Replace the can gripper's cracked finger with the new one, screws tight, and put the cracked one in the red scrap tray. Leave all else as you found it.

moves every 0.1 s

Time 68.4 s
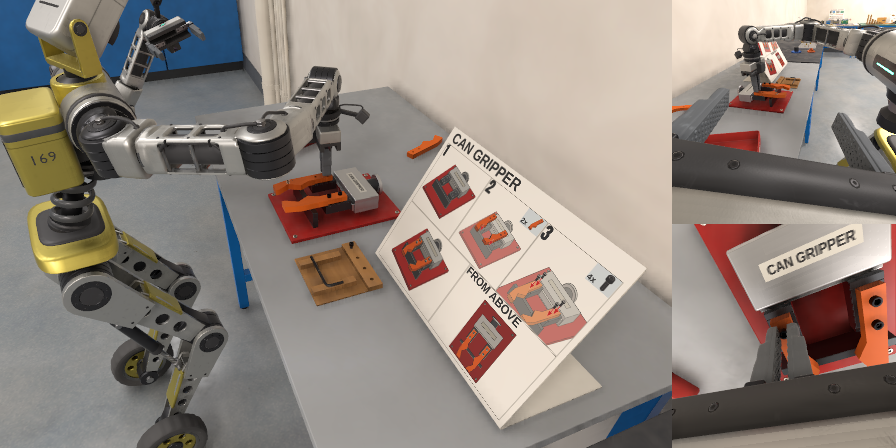C537 R493647495500600500533500406009e471595426 L399597571559507419421526445110e332652594

R500500500500440499500
R500500500500440500500
R500500500500439500500
R500500500500439500500
R500500500499440500500e500499501
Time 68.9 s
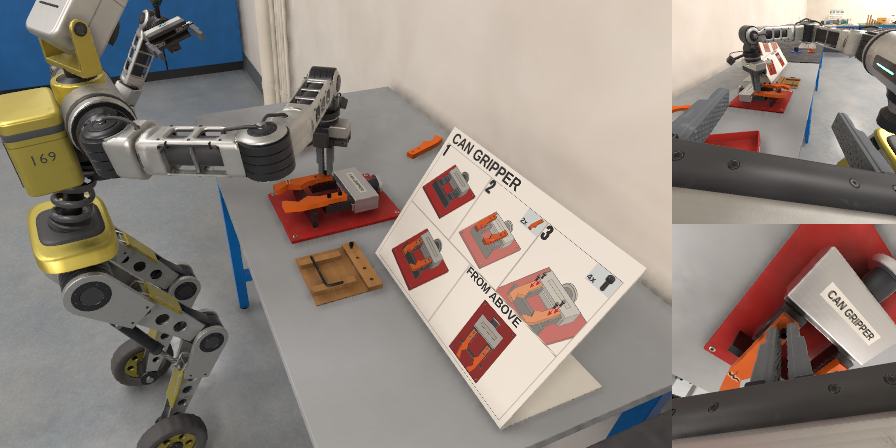C537 R493647495500600500599500488009e471596426 L399597571559507419421526445110e332652594

R500500500499440500500
R500500500500440500500
R500500500500440501500
R500500500500440500500
R500500500500440500500e500499500
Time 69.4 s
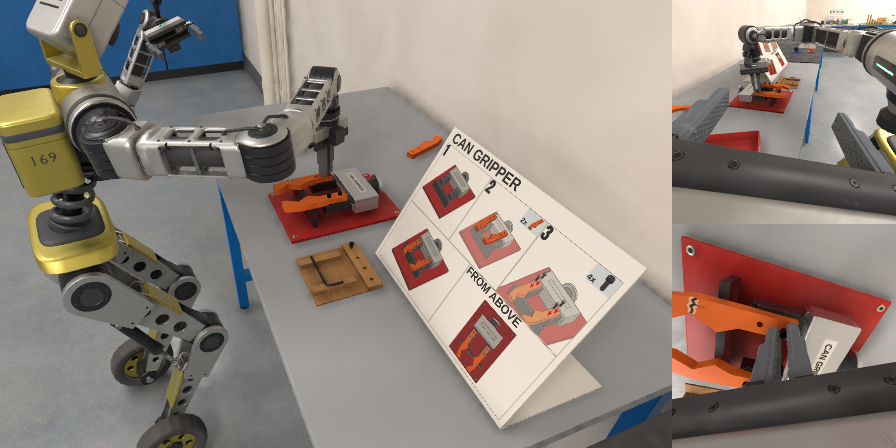C537 R493647495500600500555500584009e471597426 L399597571559507419421526445110e332652594

R500500500500440500500
R500500500500440500500
R500500500499440500500
R500500500499440500500
R500500500500440500500
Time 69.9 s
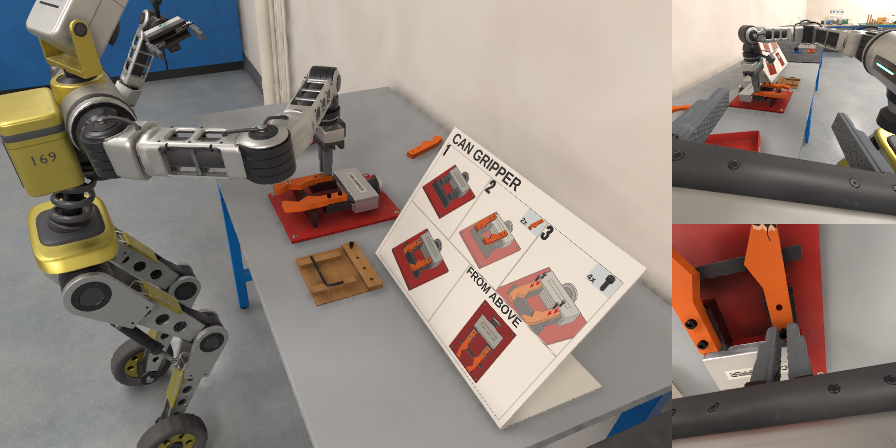C537 R493647495500600500450500587009e471598426 L399597571559507419421526445110e332652594

R500499500500444500500e500499500
R500496500500464500500
R500493500
R500489500500498500500
R500487500
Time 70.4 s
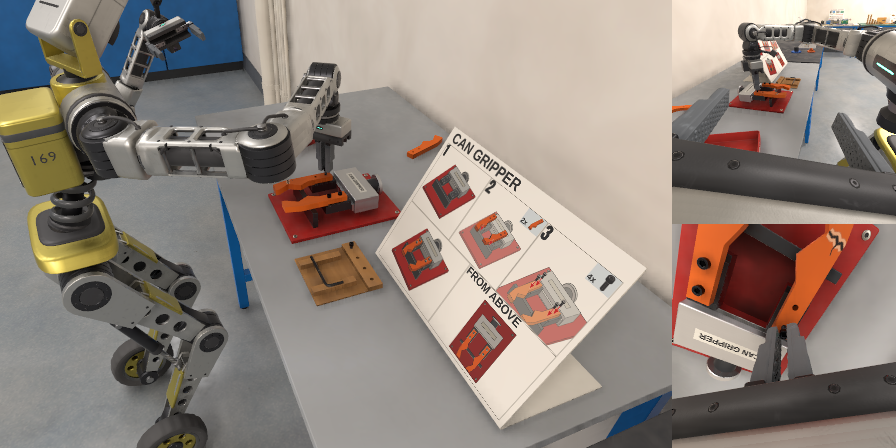C537 R493645495500600500413500548009e471597426 L399597571559507419421526445110e332652594

R500491500
hold
hold
R501494498500504500500
R502489493500510500500
